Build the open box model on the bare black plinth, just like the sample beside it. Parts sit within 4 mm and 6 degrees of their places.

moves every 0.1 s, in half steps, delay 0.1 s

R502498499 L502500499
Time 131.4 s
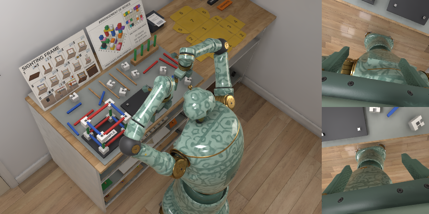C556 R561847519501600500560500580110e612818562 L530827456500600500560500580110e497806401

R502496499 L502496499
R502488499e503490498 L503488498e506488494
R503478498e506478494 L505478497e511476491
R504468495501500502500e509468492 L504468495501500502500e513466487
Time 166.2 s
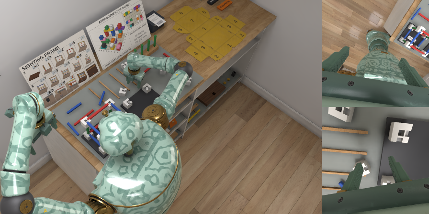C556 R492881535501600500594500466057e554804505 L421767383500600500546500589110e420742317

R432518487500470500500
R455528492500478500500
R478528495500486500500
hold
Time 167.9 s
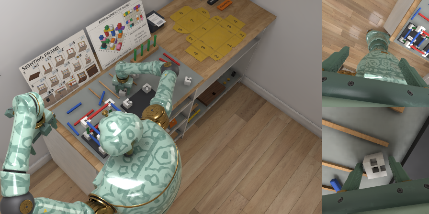C556 R481897533500600499599499483057e542811509 L420767383500600500546500589110e420742317

R500498500501500502460
R500498500500500500460
R500498500500500500460
R500500500500500500490
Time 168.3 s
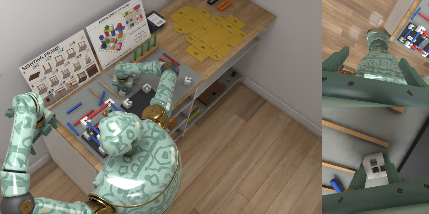C556 R481897533500600499599500483038e542811509 L421767383500600500546500589110e420742317

R502496499500498500490
R501474497500492500490
R503452493500484500500
R513440483500474500500
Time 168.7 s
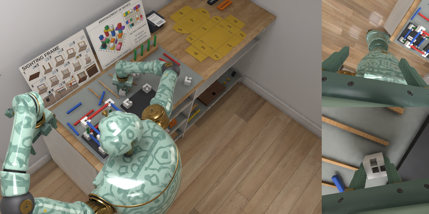C556 R482890532500600500600500492038e544810508 L420767383501600500546500589110e420742317

R524436469500468500500
R533448454500464500500
R539464441499464498500
R543480436499464498500
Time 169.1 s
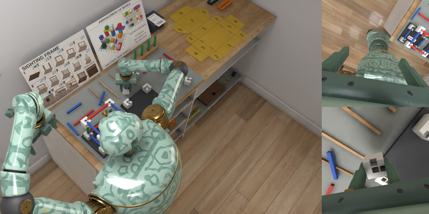C556 R488880523500600500599500516038e555804505 L421767383501600500546500589110e420742317

R546492433499462498500e551486476
R548500432499464498500e548492476
R548504432498464501500
R546506433498464501500
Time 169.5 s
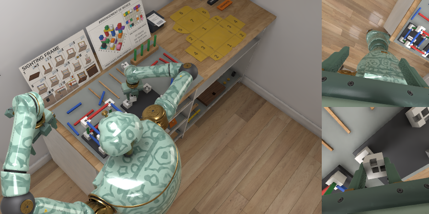C556 R498879508500600500590500543038e566801499 L420767383500600500546500589110e420742317

R548508432499462498500
R546508433499462498500
R543512436499466498500e535490472
R534524452500472500500
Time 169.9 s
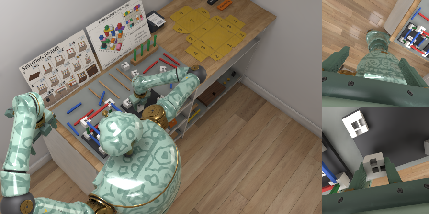C556 R508882494500600500575500566038e574798493 L420767383501600500546500589110e420742317

R523532468498478501500
R511522484497488499500
R502506496500496500500
hold
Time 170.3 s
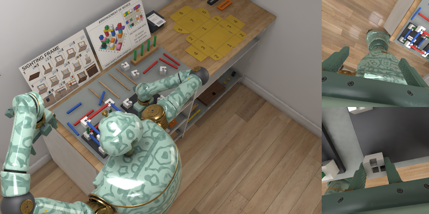C556 R511886489500600499567501574038e575798492 L420767383500600500546500589110e420742317

hold
R500506500
R500514500
R500516500
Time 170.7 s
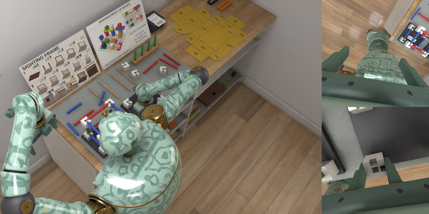C556 R511888489500600500567501574038e574798492 L421767383500600500546500589110e420742317

R500514500
R500514500
R500514500
R500512500
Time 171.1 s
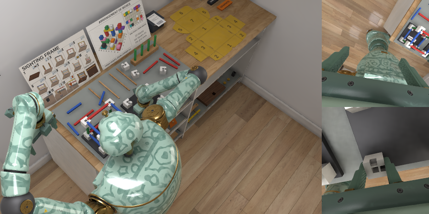C556 R511891489500600500567500574038e573799494 L421767383500600500546500589110e420742317

R500510500
R500506500
hold
hold
R500502500500500500516
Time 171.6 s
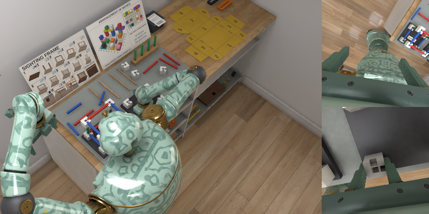C556 R511893489500600499567501574038e572799495 L421767383500600500546500589110e420742317

hold
hold
hold
R502484499
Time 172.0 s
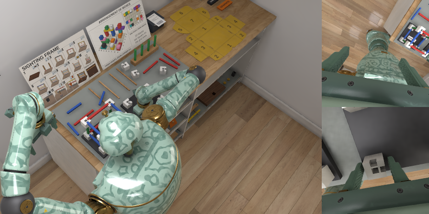C556 R511893489500600499567501574054e572799495 L420767383500600500546500589110e420742317

R502460499
R491444505500492500496e518494484
R473440517500478500500
R456450531500468500496
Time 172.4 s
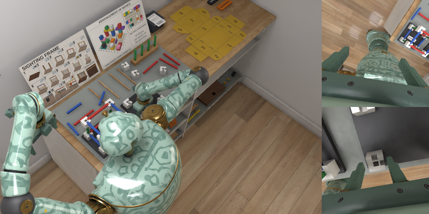C556 R509882491500600500561501579050e575798492 L421767383500600500546500589110e420742317

R440466541500462500500
R434480545500462500496
R432486546502464499500
R432490546502464499496
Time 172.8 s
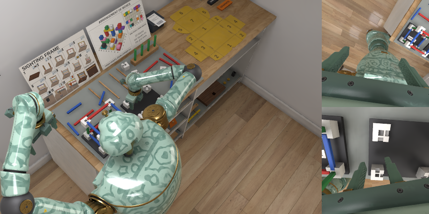C556 R495877501500600500537500593041e564801500 L420767383500600500546500589110e420742317

R430492542500464500500
R427492537501464502496
R424492529501464502500
R420492518500464500497
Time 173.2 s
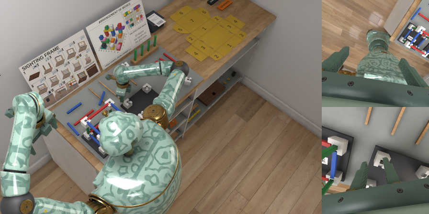C556 R479875509500600499509501600033e549806507 L420767383500600500546500589110e420742317

R417490506500464500500
R419490493503464501500
R421492482503464501500e423506511
R424492471501464502500
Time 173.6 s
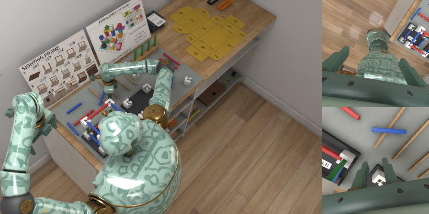C556 R460874508501600500481500598030e531809511 L420767383500600500546500589110e420742317

R428492462501464502500
R431494455500464500500
R433498454500464500500
R434508453501464502500
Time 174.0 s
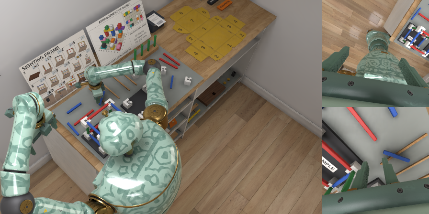C556 R445873499501600500454501589030e515811510 L420767383500600500546500589110e420742317

R435520455501464502500
R444536461500464500500
R459554471500464500500
R475564482499470503500
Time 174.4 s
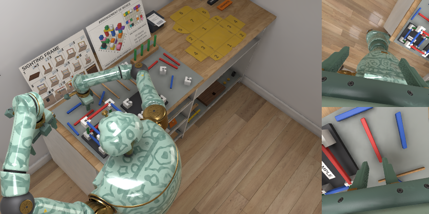C556 R432881491501600500431501573030e501817507 L420767383500600500546500589110e420742317

R490562492499482503500
R499546498501490502500
hold
R502502499500500500500
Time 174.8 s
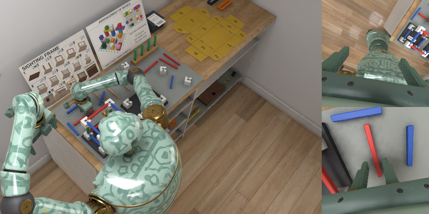C556 R431891489500600500424500565030e500822505 L420767383500600500546500589110e420742317

hold
R501500502
hold
R500508500
R500520500
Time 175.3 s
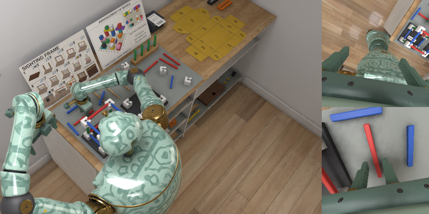C556 R431891490500600500425500566030e500822505 L420767383500600500546500589110e420742317

R502530499
R502532499
R500526500
R499518498
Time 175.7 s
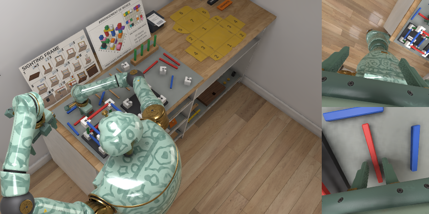C556 R431897490500600500425500566030e499826504 L420767383500600500546500589110e420742317

R501508497
hold
hold
R500500500500500500470
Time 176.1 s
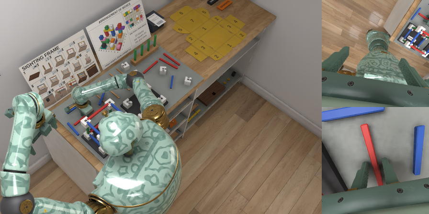C556 R431899489500600500425500566030e499826504 L420767383500600500546500589110e420742317

hold
hold
hold
R503494501
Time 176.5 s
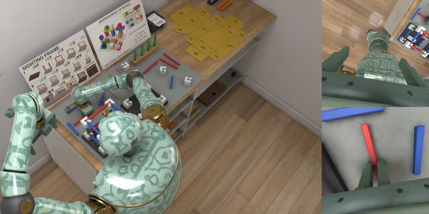C556 R431899489500600500425500566011e499826504 L420767383500600500546500589110e420742317

R508476505
R515458514
R537452534
R558456554
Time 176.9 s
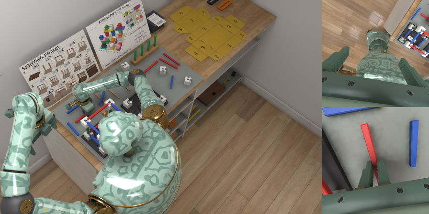C556 R435892493500600500425500566011e504822506 L420767383501600500546500589110e420742317

R570468565
R576480568
R580484566
R579484562500502500500
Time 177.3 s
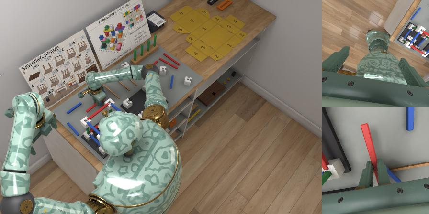C556 R451886508500600500425500566011e522817510 L420767383501600500546500589110e420742317

R584486554
R590486549
R595484541
R597484533
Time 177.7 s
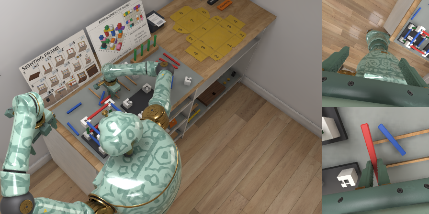C556 R471883519500600500425500566011e540811509 L420767383501600500546500589110e420742317

R599486524
R600486519499502498500
R604486517
R598492516e573468466
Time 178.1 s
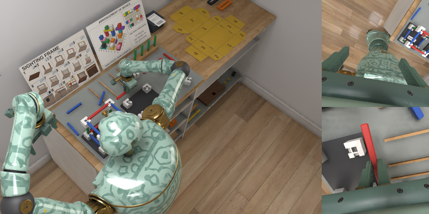C556 R493880524500600500426500567011e558802503 L420767383501600500546500589110e420742317

R572510510
R545522508
R519518505
R505506501
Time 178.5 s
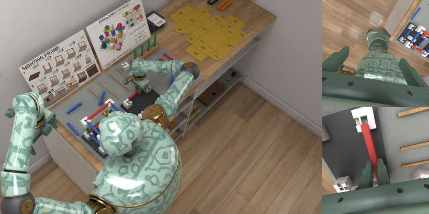C556 R504883526500600499426501567011e565800500 L420767383500600500546500589110e420742317

hold
hold
hold
R499506498
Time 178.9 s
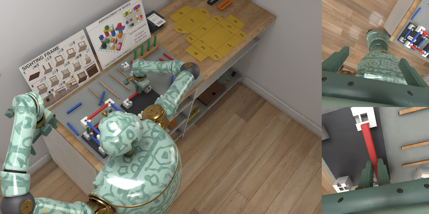C556 R504883526500600499426501567011e565800500 L421767383500600500546500589110e420742317

R498514497501502502500
R499516498
R500514500
R500512500
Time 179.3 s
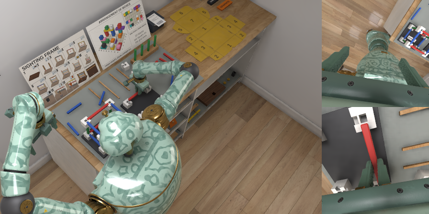C556 R504886526500600500426500568011e564800500 L421767383500600500546500589110e420742317

R502512499
R502512499
R500512500
hold
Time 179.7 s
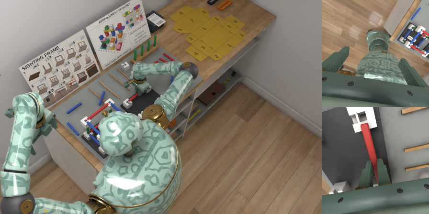C556 R504889526500600500426500568011e563801501 L421767383500600500546500589110e420742317

hold
hold
R499500498498500501517
hold
hold
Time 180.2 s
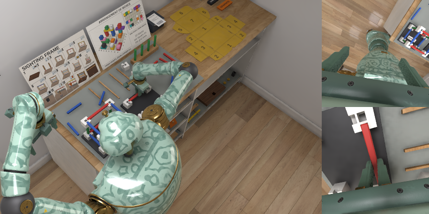C556 R504889526500600500426500568025e563801501 L420767383500600500546500589110e420742317

R500500500
R500486500
R497464499
R475452494
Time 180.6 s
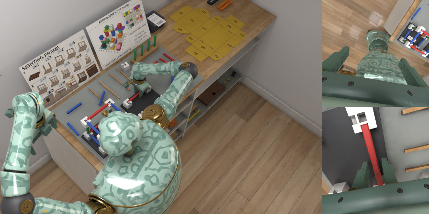C556 R504887526500600499426500568028e564800500 L420767383500600500546500589110e420742317

R441458484502500499500
R415474479
R404492476
R401502476
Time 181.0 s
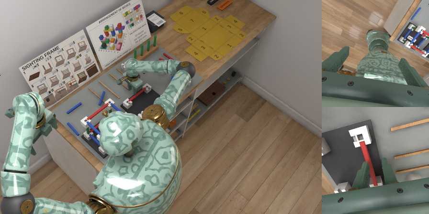C556 R490879522500600500426500568028e554804505 L420767383500600500546500589110e420742317

R401506476
R403506474
R403508474
R401508476500500500503e408522511
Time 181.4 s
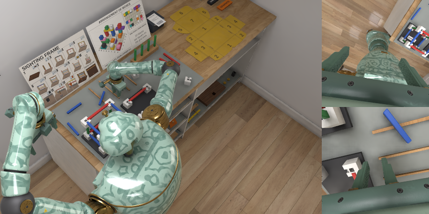C556 R468881517501600500426500568028e535812510 L421767383500600500546500589110e420742317

R400508474
R403506474
R403508474
R403508474
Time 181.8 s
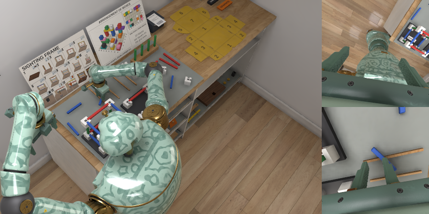C556 R446883511501600500426501568031e514817509 L420767383500600500546500589110e420742317

R403508474
R403508474
R403510474
R420518480
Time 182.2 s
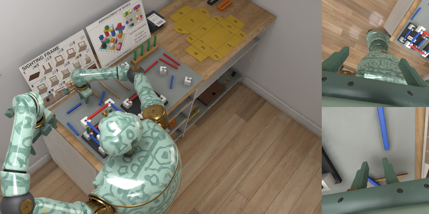C556 R424885506501600500426501568031e492820502 L420767383500600500546500589110e420742317

R448530487
R475530494
hold
hold
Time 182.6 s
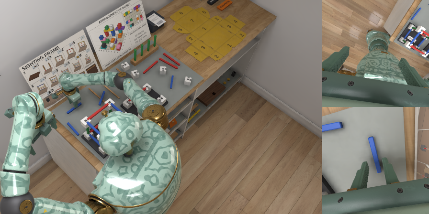C556 R414890503501600500426501568031e484823497 L420767383500600500546500589110e420742317

hold
R500500500
hold
hold
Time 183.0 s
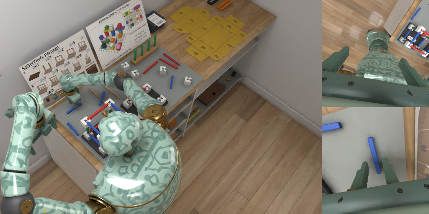C556 R414891503501600500426500568031e484823498 L420767383500600500546500589110e420742317

R502514499
R501528497
R499534498498500501500
R500530500
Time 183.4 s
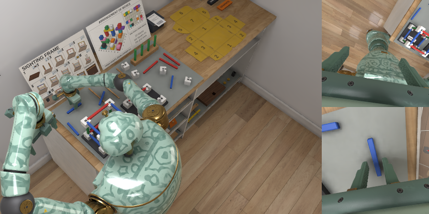C556 R413895503500600500426500568031e484826496 L420767383500600500546500589110e420742317

R500520500
R502512499
hold
hold
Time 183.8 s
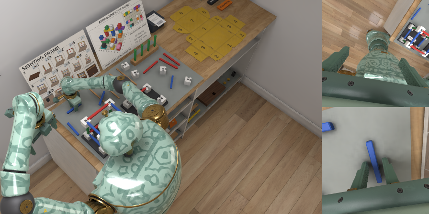C556 R414899503500600500426500568031e483827495 L420767383500600500546500589110e420742317

R500498500500500500469
hold
hold
hold
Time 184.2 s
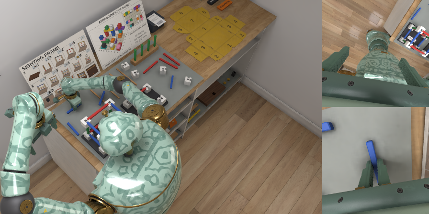C556 R414899503500600500426500568011e483827495 L420767383500600500546500589110e420742317

R502496499
R507476500501492502500
R516458504501482502500
R538456510500472500500
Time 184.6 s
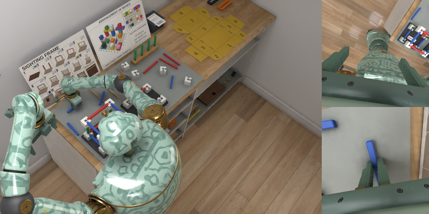C556 R415894503499600500422499563011e486825498 L420767383501600500546500589110e420742317

R559462513499466498500
R571472518499464498500
R574482518499464498500
R574486518499464498500
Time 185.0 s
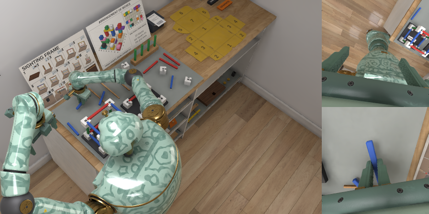C556 R429888507500600500408500540011e501822505 L420767383501600500546500589110e420742317

R575488516500464500500
R577490515500462500500e574480518
R577490512499462498500
R577490507499464498500
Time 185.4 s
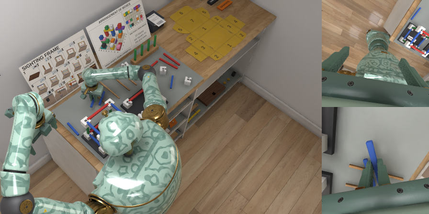C556 R446885510500600500401500512011e517818510 L421767383501600500546500589110e420742317

R576490503500464500500
R574490500500464500500
R577490496501464497500
R575490490499464498500
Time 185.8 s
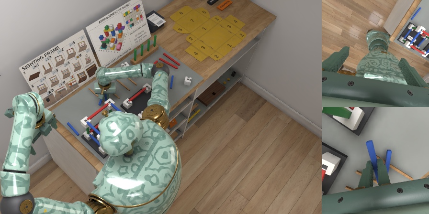C556 R463883510500600500401500484011e534814510 L421767383501600500546500589110e420742317

R575490485499464498500
R574488483500464500500
R574490479500464500500
R573490477499464498500
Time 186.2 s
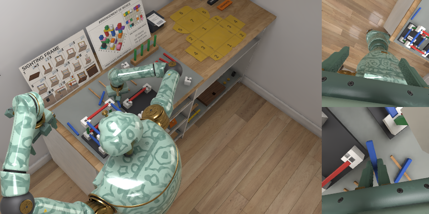C556 R480881507499600501410500457011e550807507 L420767383501600500546500589110e420742317

R572490476499466498500
R572492476499464498500
R568496478499466498500
R554510481500470500500
